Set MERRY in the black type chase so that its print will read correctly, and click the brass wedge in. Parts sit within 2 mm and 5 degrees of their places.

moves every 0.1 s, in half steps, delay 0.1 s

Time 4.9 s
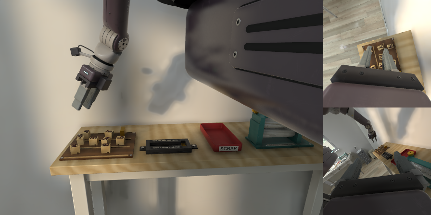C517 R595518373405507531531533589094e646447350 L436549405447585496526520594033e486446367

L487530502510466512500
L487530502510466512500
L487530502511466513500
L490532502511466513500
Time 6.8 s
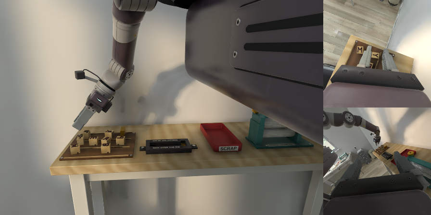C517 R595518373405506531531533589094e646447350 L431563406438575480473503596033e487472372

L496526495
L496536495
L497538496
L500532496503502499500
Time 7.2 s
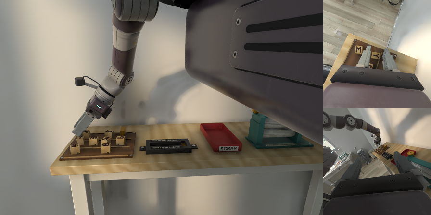C517 R595518373405506531531533589094e646447350 L431570406437575480473503596036e487479371

L499520497
L499510497
L501502498500500500500
hold
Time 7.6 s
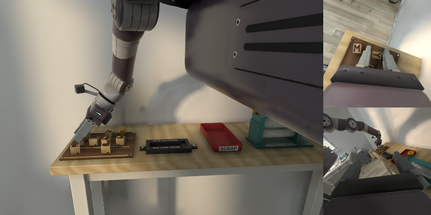C517 R595518373405506531531533589094e646447350 L431573405437576481473502596036e487482370

hold
L499498497500500500464
hold
hold
hold
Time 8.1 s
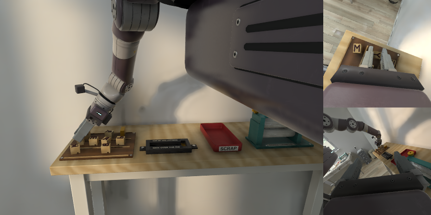C517 R595518373405506531531533589094e646447350 L431573405438576481473502596025e487482370

L501496498
L501482498
L501464498
L510444498
L523438494498500499500
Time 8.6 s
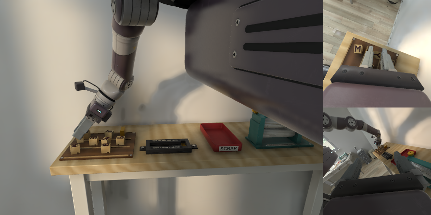C517 R595518373405506531531533589094e646447350 L431568405437576481473502596025e487474371

L551448493496502498500
L580468490495504497500
L600484487495504497500
L609494485495506497500
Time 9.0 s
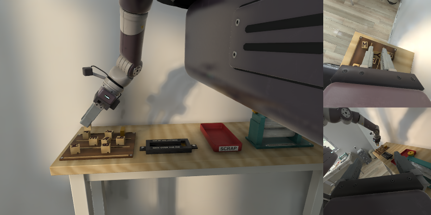C517 R595518373405506531531533589094e646447350 L443559405438576482476504597025e495462373

L614498486496508498500
L611500486498508499500
L611500486501510498500
L611502486503512499500
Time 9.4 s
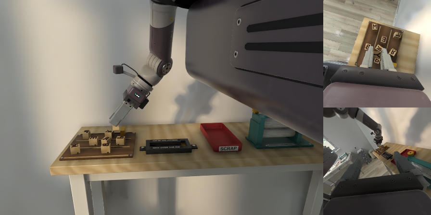C517 R595518373405506531531533589094e646447350 L467559402437576484482506598025e510457373

L607508486503512499500
L595516487503510499500
L569526489503508499500
L541532495503506499500
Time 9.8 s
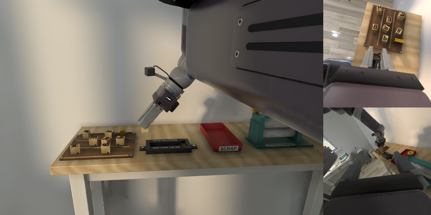C517 R595518373405506531531533589094e646447350 L488561400435576491490503599025e524458371

L518530496
L505522498
L500510500
L499502497
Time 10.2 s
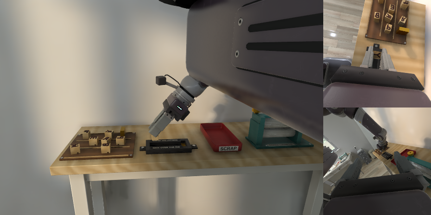C517 R595518373405506531531533589094e646447350 L492567400435576493492503600025e526462371

hold
hold
hold
L496504498
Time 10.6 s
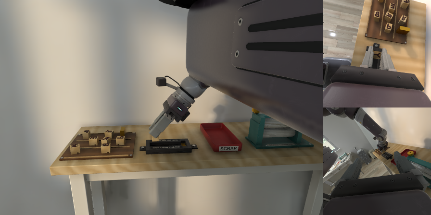C517 R595518373405506531531533589094e646447350 L492567400435576493492503600025e526462371

L495508497
L495510497
L496508495
L496510495
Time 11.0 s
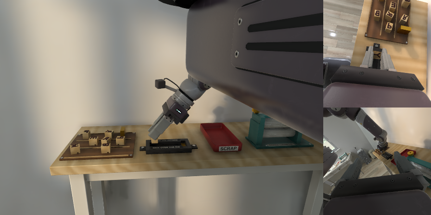C517 R595518373405506531531533589094e646447350 L491569400435576493492503600025e525464372

L495510497
L496510498
L496510498
L495508497
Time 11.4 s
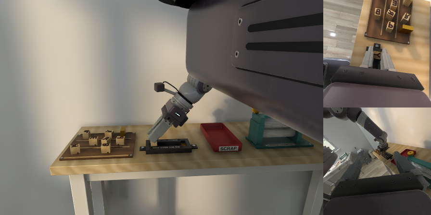C517 R595518373405506531531533589094e646447350 L491571400435576493492503600025e525466372

L492508498
L494504499
L496504498
hold
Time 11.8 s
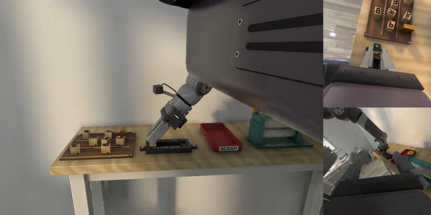C517 R595518373405506531531533589094e646447350 L490573399435576493492503600025e524467372

hold
L496500498502500501513
hold
L496500498500500500500
